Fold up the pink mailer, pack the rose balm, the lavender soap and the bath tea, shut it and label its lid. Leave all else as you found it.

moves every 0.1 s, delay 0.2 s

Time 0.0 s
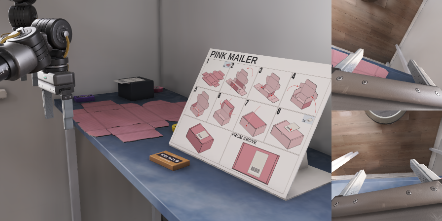C516 R431581498500600500441500581110e395550433 L384575597500600500441500581110e329480602

hold
R501500500
R505498503501501497500
R511496507503503493500
R518493512505505490500
R525489517508506487500
R530485522511507484500
R532482526514508482500
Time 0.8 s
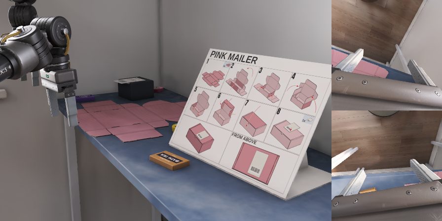C516 R436580501509600504445502583110e400550432 L384575598500600500441500581110e329480602

R531480528517507482500
R529477530521506482500
R524476530524505485500
R518478528525503489500e541482482
R512482524525500494500e544478479
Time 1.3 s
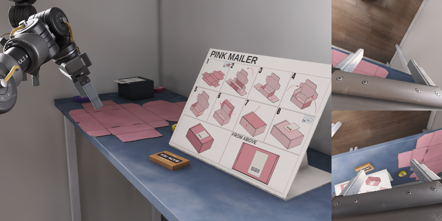C516 R452570515540588526456494589110e418545427 L384575598500600500441500581110e329480602

R506488517524497499500e545474476
R500495510522496504500e541472474
R496502501519495509500e538470473
R494509490515495514500e535468472
R493515481511496518500e533467470
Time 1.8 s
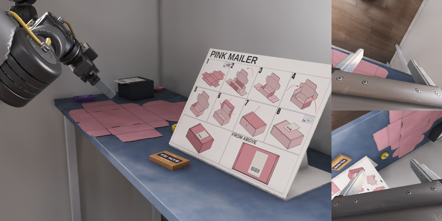C516 R457562525547565559455460580110e441532416 L384575598500600500441500581110e329480602

R493518473507497520500e529467472
R494520468504498521500e524468473
R495519464501500521500e519470474
R495517463498502520500e515473477
R495515466497502518500e512477481
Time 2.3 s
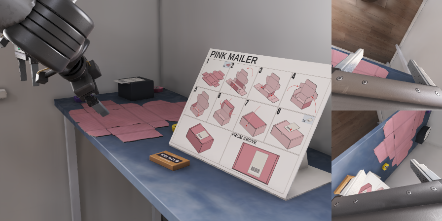C516 R454570515524564573468435568110e457516402 L384575597500600500441500581110e329480602

R497512470497502515500e509481484
R498509477497502512500e506486488
R498505484498502508500e504490492
R499503492499501504500
hold
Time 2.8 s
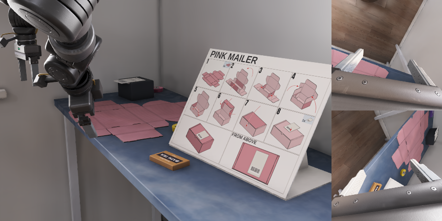C516 R453577499507572569491431572110e463505392 L384575597500600500441500581110e329480602

hold
hold
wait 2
L501500499500501500500
L505501498501505499500
L510503496502511498500
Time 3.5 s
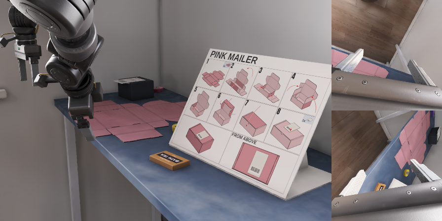C516 R452578497505572569494432573110e463504391 L384575597500600500441500581110e329480602

L516505494504517497500
L521506491505523496500e510506495
L526507488507528495500e513510493
L530507485508532495500e514511492
L533507482510536495500e518511490
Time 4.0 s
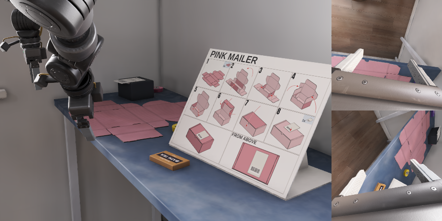C516 R452578497505572569494432573110e463504391 L392577594506600505467497594110e333482600

L536506479511538495500e519511489
L537506475513539495500e519511488
L537505473514540496500e519513486
L537503472515539496500e518513486
L534501471516537497500e517513486
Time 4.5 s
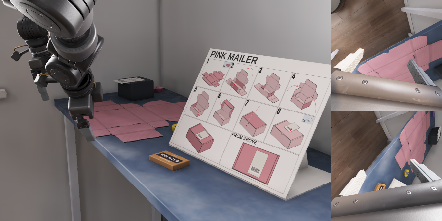C516 R452578497505573569494432573110e463504391 L408581585520597515525480595110e342488595

L531500471516535497500e516512486
R500499500 L529498471516532497500e515511486
L524498474514527498500e513510487
L520497476513523499500e511509488
L517496480511519499500e509507490
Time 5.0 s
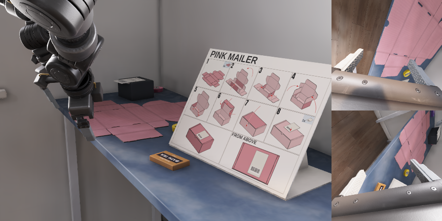C516 R452578497505572569494432573110e463504391 L426581570538590523574456551110e352494587

L512497485509515499500e506506492
L508498489506510499500e504504495
L504499494503505500500e502502497
hold
hold
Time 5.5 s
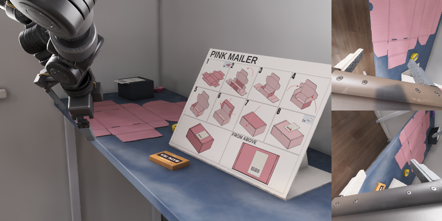C516 R452578497505572569494432573110e463504391 L434580560547585526585449515110e356497582

hold
hold
B504500503
B514500511
B527501521
L502503504500500500500 B539501531
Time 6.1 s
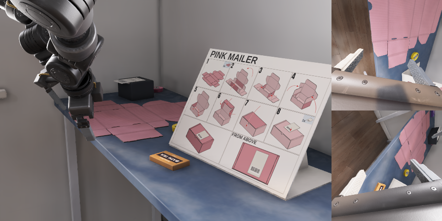C516 R452578497505572569494431573110e464504392 L434580560547585526585449514110e357498582

R503503505 B549502538
L502503504 B557502544
B562503549
R499500501 B564503551
B563503549
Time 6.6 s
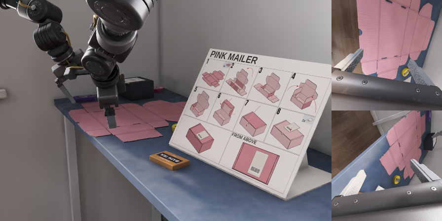C516 R463578525496572569485431571110e486504422 L437580586543584532582449524110e357498598

B562503547
B555502543
B547502537
R499498497 B538501530
B526501520
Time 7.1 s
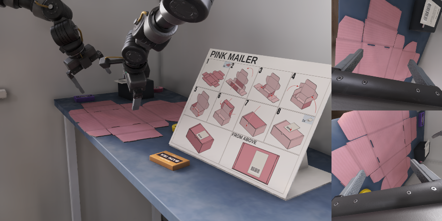C516 R472578571484573567473432568110e513504473 L436580626537585538577449539110e354498623

B514501510
R499498496 L500498496
hold
hold
hold
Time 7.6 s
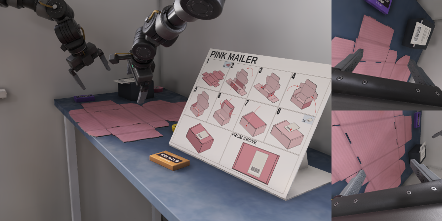C516 R473578588480573566468432566110e521504492 L434580640534585541574449544110e353498632

hold
L500501502
hold
R500499499
hold
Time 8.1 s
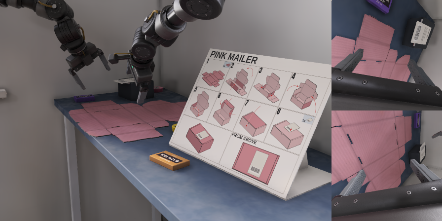C516 R473578587480573566468432566110e521504492 L433580640534585541574449544110e353498632

hold
L504505481497503500483
L507509461493507499466
L508509451492508499500
L506507450492508499460
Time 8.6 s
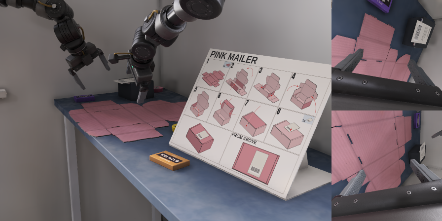C516 R473578587480573566468432566110e521503492 L434581637535585539575449543110e353498631

L505506450492508499468
L504506453493507500500e508508493
L503504471495505500500
L501501490
hold
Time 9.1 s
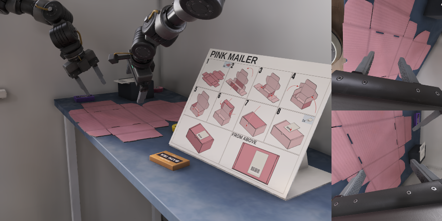C516 R473578587480572566468432566110e521503492 L437585611541589522580454539060e356504627

hold
hold
hold
R499502498499500500500 L500500500
R494509492497499500500e500499504
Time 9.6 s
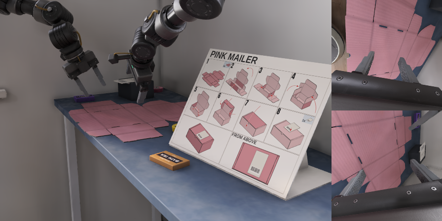C516 R473578587480572566468432566110e521503492 L438585609541589519580455538060e356504627

R491513488495498500500e500498506
R493510490495499500500
R497505495
hold
hold
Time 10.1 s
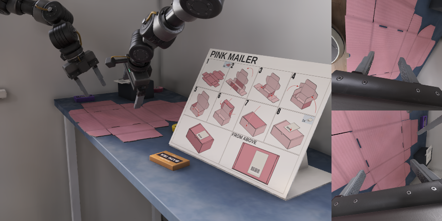C516 R470582583479576561467436569110e521503494 L438585609541589519580455538060e356504627

hold
R500501501500500500480 L500520500500500500495
R499502503500500500461 L501539501500500500490
R498504505 L500544500
R498506507500500500460 L500535500
R497509509500500500470 L500527500
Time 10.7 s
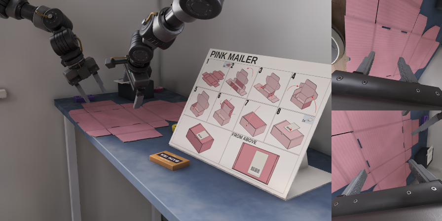C516 R470583583479576561467436569096e521504494 L438593609541589519581455539050e356509625

R495510510500500500464 L498518499e502506495
R494511512 L490509495
R494513514500500500473 L482503491500501500504
R493515516 L483498492
R491515518500500499483 L488493495500500501514
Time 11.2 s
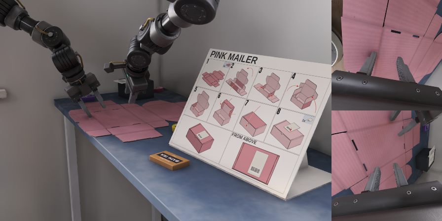C516 R468587588479576561467436569031e517507499 L437604608542589519580454538048e356514621

R490516520e486510521 L485492491
R490517524e483510524 L475496484500500500507
R486520531e476513530 L464500477
R483521534e472514532 L460499475
R488513523e481509521 L472500483
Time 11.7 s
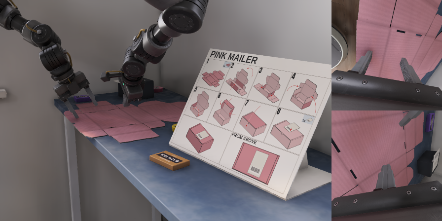C516 R464596599479577561467436569000e510513509 L428602603541589519581455538070e348514623

R495504509500501500500e493503507
hold
hold
hold
hold
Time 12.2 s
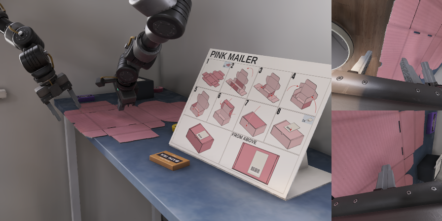C516 R458602608479577561467436570000e502517518 L416602596541589519580454538070e340515624

R499500500
L499500501
hold
hold
hold
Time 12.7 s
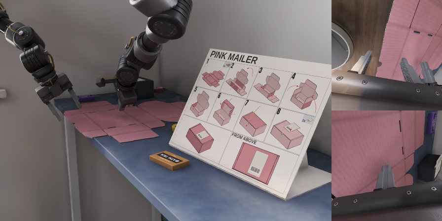C516 R459602608479577561468436570000e502517518 L417602596541589519581455538070e341515624

hold
R500509500500499500500 L505508503500500499500
R500517500 L512516505501500498500
R500516499 L516519505
R500510500 L516516506
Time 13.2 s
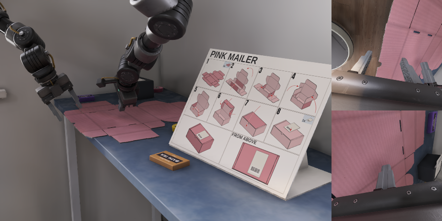C516 R459603608479576561467436569000e502518518 L418603597542589519580454538070e341516624

L513507505
L508497505
L506488504499500501500
L505483503498500502491e507491505
L508479503496500504500e512487507
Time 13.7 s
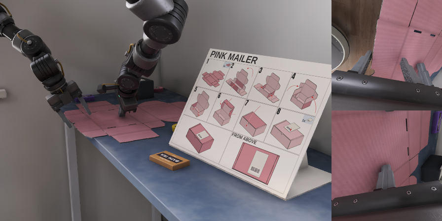C516 R459607608478576561467435569000e499520518 L424609599543588520580453537070e346518621

L511477503493501507481
R497505498 L517477506491502508500
L522479509490502508486
L524486511489501507500
L526492513490501505493
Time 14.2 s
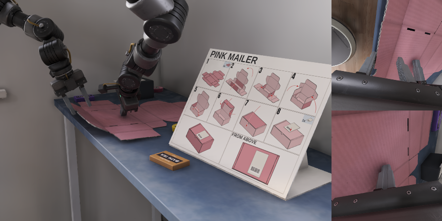C516 R460607608480576562467435569000e500520518 L427599601534594511585465540050e352512624

L527501514493501503500
L524507513496500503494
L504508503498500506500
L483506493498500509495
L476507490498500511500
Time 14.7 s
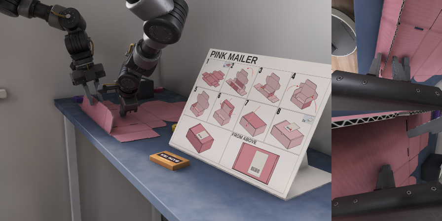C516 R460607608480576562467435569000e499520518 L439596606524597496588480542025e367506622

L481510492498499511500
L490517496498500507500
L497522498499500503494
L500518501
L501510500
